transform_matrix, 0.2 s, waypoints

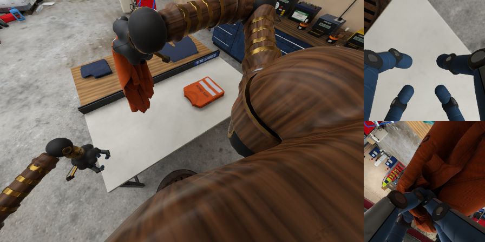R 624 -142 682, 87 0 -50, 0 100 0, 7, tips 0 -8 181, 4 3 181, -4 18 180, -24 -1 173. L 501 300 178, -1 0 -100, 0 100 0, 59, tips 0 40 179, 39 0 179, 0 -39 179, -39 0 179. Base. Head -34 60. Camera 92 -36 958, 40 -28 -87, -56 -83 0
right matrix: -0.498 -0.001 0.867 0.624 0.001 1.000 0.002 -0.142 -0.867 0.002 -0.498 0.682; gripper: 0.007; thumb: 0.000 -0.008 0.181; index: 0.004 0.003 0.181; middle: -0.004 0.018 0.180; ring: -0.024 -0.001 0.173
left matrix: -1.000 0.001 -0.007 0.501 0.001 1.000 -0.001 0.300 0.007 -0.001 -1.000 0.178; gripper: 0.059; thumb: 0.000 0.040 0.179; index: 0.039 0.000 0.179; middle: 0.000 -0.039 0.179; ring: -0.039 0.000 0.179
base: 0.000 0.000 0.000
head: -0.593 1.056

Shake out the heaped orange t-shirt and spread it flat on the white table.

right matrix: -0.502 -0.002 0.865 0.628 0.000 1.000 0.003 -0.142 -0.865 0.002 -0.502 0.717; gripper: 0.000; thumb: 0.000 0.027 0.155; index: -0.046 0.000 0.140; middle: 0.000 -0.029 0.143; ring: 0.003 0.000 0.156
left matrix: -1.000 0.001 -0.006 0.500 0.001 1.000 0.000 0.299 0.006 0.000 -1.000 0.179; gripper: 0.060; index: 0.040 0.000 0.179; middle: 0.000 -0.040 0.179; ring: -0.040 0.000 0.179
